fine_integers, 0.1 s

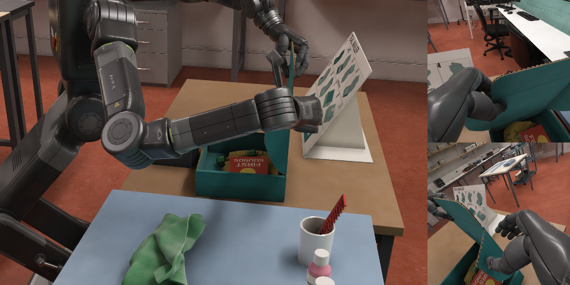R 359 -503 1007, 9 86 -50, 99 -11 0, 50, tips 15 14 124, 21 79 126, 4 79 125, -13 80 122, -28 82 109. L 461 -311 1027, -29 -53 -80, -87 49 0, 0, tips 16 -38 124, 21 -51 126, 4 -51 124, -12 -51 120, -27 -50 109. Base. Camera -211 -1507 1468, 33 84 -43, 94 -35 3
35920,-50287,100740,-16796,-15098,-9748,5019,1469,1423,12433,2125,7945,12553,377,7939,12508,-1266,7998,12162,-2783,8187,10912,46077,-31056,102719,12920,-21989,4327,0,1624,-3845,12428,2131,-5099,12577,387,-5104,12351,-1233,-5108,12003,-2730,-4960,10880,0,0,0

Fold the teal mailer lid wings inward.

36001,-49405,100742,-16987,-14934,-9864,4973,1520,1460,12443,2122,7963,12554,377,7891,12559,-1268,7980,12160,-2799,8137,10910,46063,-31044,102770,12899,-21994,4338,0,1765,-6124,11441,1929,-3636,11973,428,-4670,12136,-1173,-4991,11978,-2641,-4947,10874,13,11,2
